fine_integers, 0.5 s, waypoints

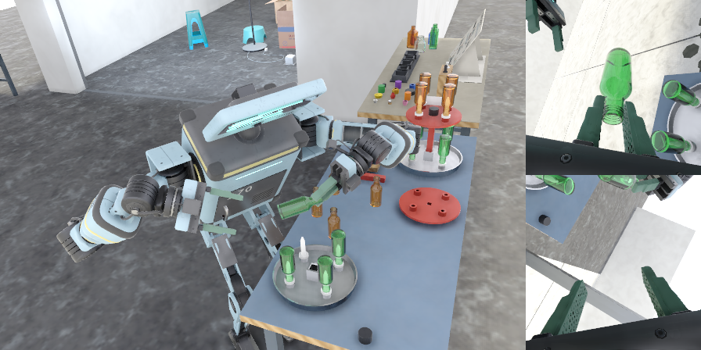R 518 -232 393, 47 81 -34, -36 53 77, 66. L 490 11 310, 5 -93 -37, -33 33 -88, 22. Base. Camera 1262 -502 995, -76 36 -54, 49 87 -11
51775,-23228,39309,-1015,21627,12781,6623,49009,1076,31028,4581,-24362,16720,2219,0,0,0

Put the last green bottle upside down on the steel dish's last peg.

51759,-23245,39270,-1014,21641,12770,6623,53677,-6871,32869,4869,-19985,17733,0,-1,-6,0
